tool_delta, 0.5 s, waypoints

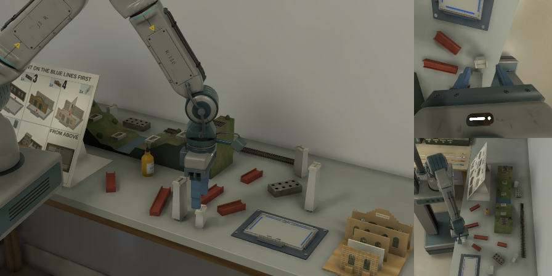R -3 707 1297, -1 100 0, -23 -1 -97, 58. Camera 788, 1 40 92, 100 -2 0

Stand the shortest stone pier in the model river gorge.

R502495537499501499500
